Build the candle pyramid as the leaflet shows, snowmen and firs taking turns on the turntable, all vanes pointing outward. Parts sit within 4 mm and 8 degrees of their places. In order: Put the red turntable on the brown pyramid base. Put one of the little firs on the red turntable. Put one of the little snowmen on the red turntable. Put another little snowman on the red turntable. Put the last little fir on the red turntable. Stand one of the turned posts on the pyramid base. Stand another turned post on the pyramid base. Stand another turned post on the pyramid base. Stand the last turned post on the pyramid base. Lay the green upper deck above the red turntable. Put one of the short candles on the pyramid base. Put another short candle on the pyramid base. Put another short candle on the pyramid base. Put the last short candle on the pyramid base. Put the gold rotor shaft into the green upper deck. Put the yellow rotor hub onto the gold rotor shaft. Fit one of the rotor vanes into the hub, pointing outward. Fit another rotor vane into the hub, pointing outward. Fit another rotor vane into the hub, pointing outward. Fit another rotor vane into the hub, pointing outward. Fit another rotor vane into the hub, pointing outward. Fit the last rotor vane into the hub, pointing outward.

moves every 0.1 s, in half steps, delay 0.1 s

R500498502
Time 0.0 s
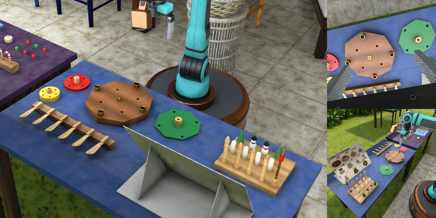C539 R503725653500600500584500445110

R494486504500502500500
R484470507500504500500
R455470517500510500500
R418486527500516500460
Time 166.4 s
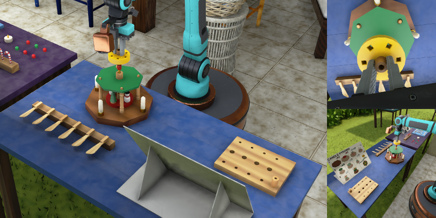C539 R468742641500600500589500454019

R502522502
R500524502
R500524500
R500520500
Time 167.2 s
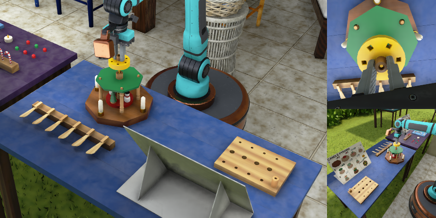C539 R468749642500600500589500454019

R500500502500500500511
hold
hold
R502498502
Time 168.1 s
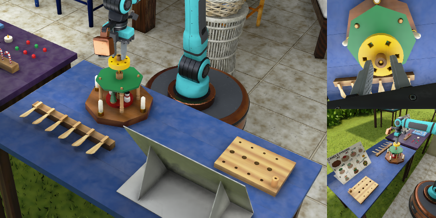C539 R468744641500600500589500454030

R478496397500506500500
R475536374500508500500
R478572365500508500500
R482594365498508500500
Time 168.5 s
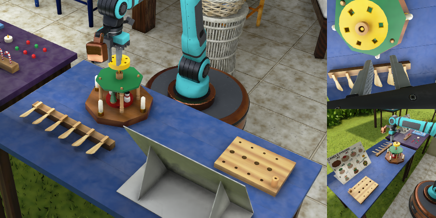C539 R464745623500600500587500451030

R483604373498508502500
R485610375498508502500
R487614379500508500500
R485618381498508500500
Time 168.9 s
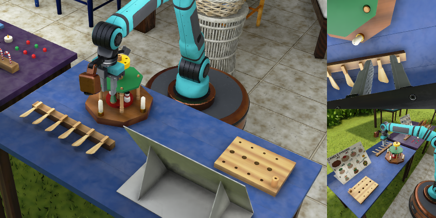C539 R461763601500600500585500447030

R488620393498506500500
R489616409498504500500
R493596440
R494572466498502500500
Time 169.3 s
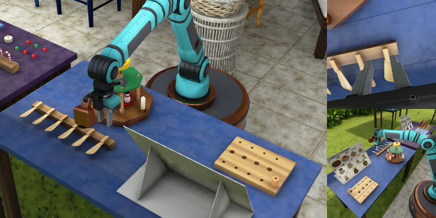C539 R459783583500600500583500444030

R499540486
hold
hold
hold
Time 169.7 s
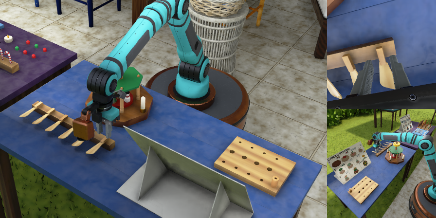C539 R458791579500600500582500443030

hold
R500514502
R500530502
R500538502
R500532502
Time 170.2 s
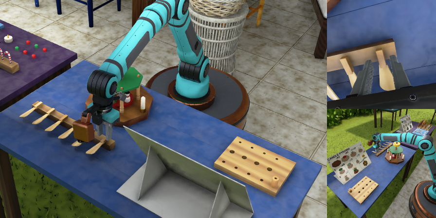C539 R458794579500600500582500443030

R502518502
R502508502500500500470
hold
hold
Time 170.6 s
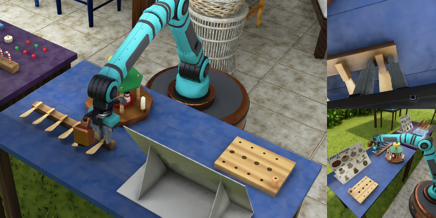C539 R458798579500600500582500443012

hold
R500494502
R500480502
R500458504
R502426508500494502500
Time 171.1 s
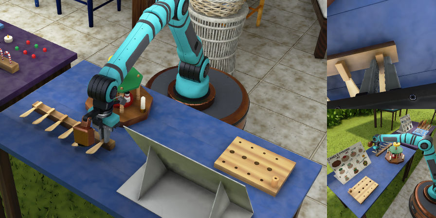C539 R458796579500600500582500443011

R505400518500486502500
R512378541500466502500
R518370565500446500500
R525370588500430500500
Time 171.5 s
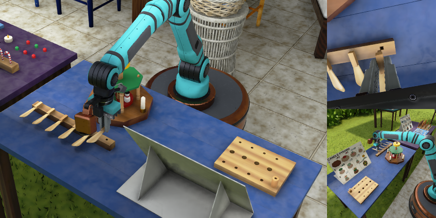C539 R459783582499600500587500450011

R530374602500420500500
R534382610500414500500
R538386614500412498500
R538388616500412498500
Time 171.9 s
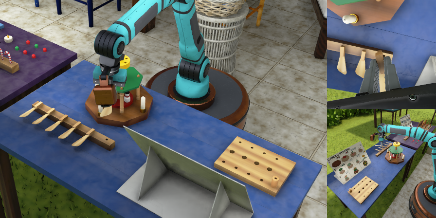C539 R464761598499600499600501493011

R539392618500410498500
R539402618500410498500
R539418618500410498500
R536448608500418498500
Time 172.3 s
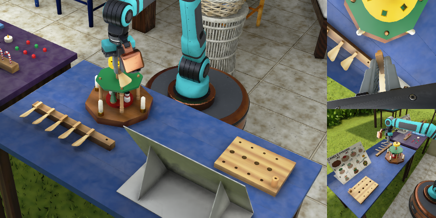C539 R471741620501600498586501551011

R531480592500430498500
R520512565500452498500
R512532539500472500500
R505528518500488500500
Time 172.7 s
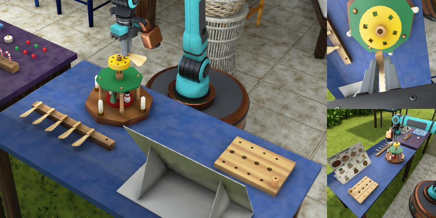C539 R476738634502600498562500579011

hold
R502502504500498500500
R502498502
hold
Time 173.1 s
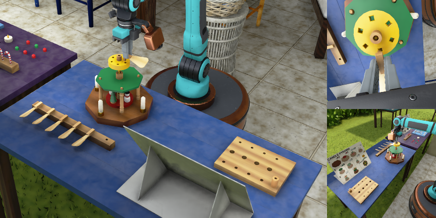C539 R476741636502600498557500582011

hold
R502508502
R502516502500500498500
R502524502
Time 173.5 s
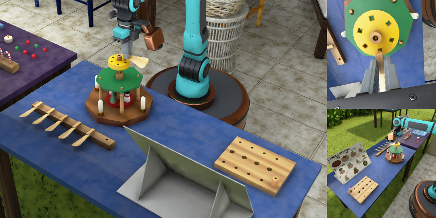C539 R476742636502600498557500582011

R502526502
R502526502
R502522502
R502514502
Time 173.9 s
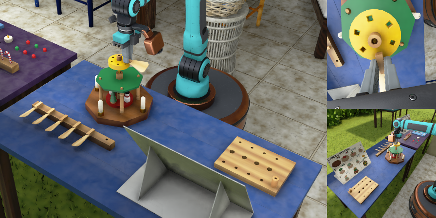C539 R477747636503600498557500582011

hold
hold
hold
R500500502498500500511
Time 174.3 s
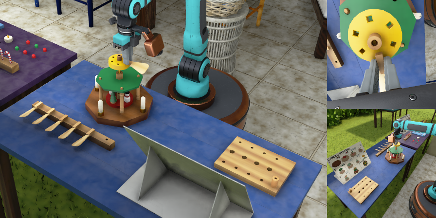C539 R477748636503600498557500582011

hold
hold
R502496502
R502492502
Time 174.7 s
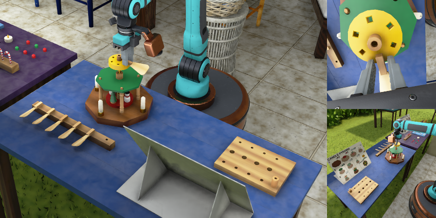C539 R477749636503600498557500582022

R500472500
R494450500500504500500
R472440494500518500500
R445448489500536500500
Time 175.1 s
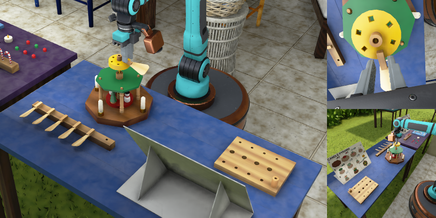C539 R476744636503600498558500581022

R403480477502558500500
R372510469502576502508
R354544466502586502500
R352564466502588502500
